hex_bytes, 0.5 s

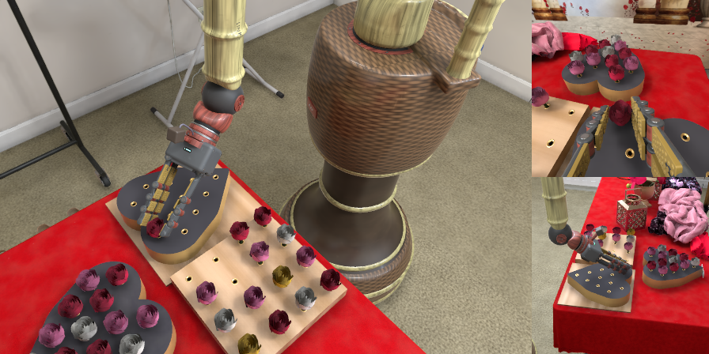R -206 663 452, -45 55 -71, -85 0 53, 35. Camera 747, 0 76 65, 100 0 0

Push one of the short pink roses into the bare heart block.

8087FD7F5800800800B32
